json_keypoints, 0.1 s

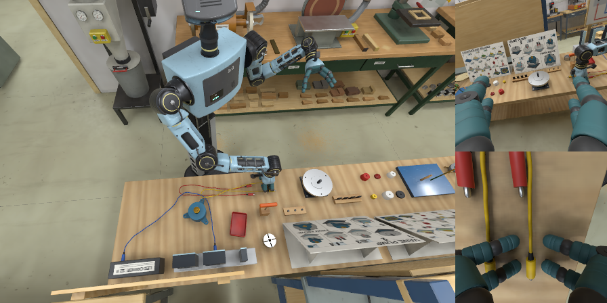R 443 -8 -7, -1 -1 -100, -80 60 0, 26, tips 19 -21 109, 19 21 109, -19 21 109, -19 -21 108. L 361 400 361, 75 -59 -31, -66 -72 -22, 112, tips 19 66 131, 19 -66 131, -19 -66 131, -19 66 131. Base. Camera 589 -459 1051, -35 37 -86, 71 70 1
{"right": {"points": [444.7, -6.5, 112.6, 461.3, -21.8, -7.5, 424.6, 5.5, -7.3], "thumb": [18.6, -20.7, 109.0], "index": [18.6, 21.2, 109.2], "middle": [-18.6, 20.8, 108.6], "ring": [-18.6, -20.5, 108.5]}, "left": {"points": [271.5, 470.9, 398.5, 317.6, 352.9, 346.5, 404.5, 447.6, 375.4], "thumb": [18.6, 66.1, 131.0], "index": [18.6, -66.1, 131.0], "middle": [-18.6, -66.1, 131.0], "ring": [-18.6, 66.1, 131.0]}, "base": [0.0, 0.0, 0.000]}

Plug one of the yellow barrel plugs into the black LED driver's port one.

{"right": {"points": [444.9, -6.3, 110.5, 457.5, -19.3, -9.5, 428.2, 2.5, -9.4], "thumb": [18.6, -15.7, 109.0], "index": [18.6, 16.2, 109.2], "middle": [-18.6, 16.8, 109.6], "ring": [-18.6, -16.5, 109.5]}, "left": {"points": [271.8, 470.8, 398.6, 317.9, 353.0, 346.5, 404.7, 447.6, 375.6]}}
